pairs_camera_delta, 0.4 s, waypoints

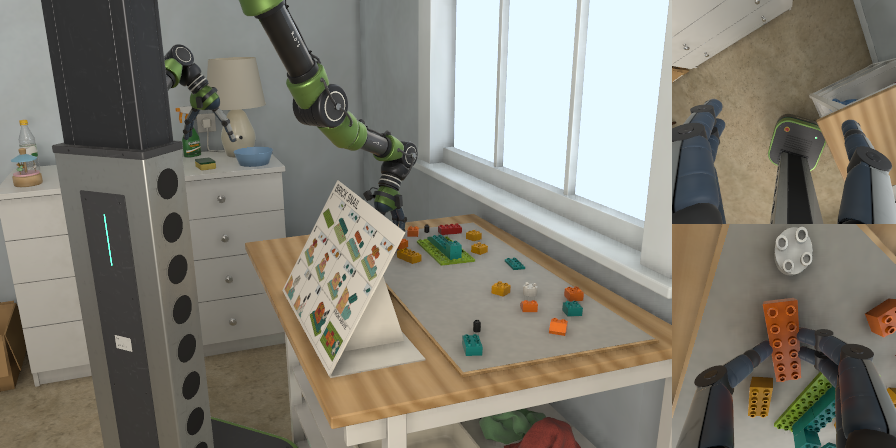R 153 39 1827, 10 92 37, 65 -34 68, 25, tips 0 -20 144, 12 22 146, -12 22 146. L -382 -268 1973, 3 87 50, 96 10 -25, 126, tips 0 75 145, 12 -74 147, -12 -74 147. Base. Camera 634, -4 -95 -30

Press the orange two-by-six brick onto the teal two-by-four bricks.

R: position x=+32 y=-29 z=-17 rotation rx=-1.1 ry=-32.7 rz=-10.3 grip=-15 thumb thumb_x=+0 thumb_y=+30 thumb_z=-16 index index_x=+0 index_y=-27 index_z=-11 middle middle_x=+0 middle_y=-27 middle_z=-11 | L: position x=+0 y=+0 z=+0 | base forward=+0 left=+0 turn_left=+0.0
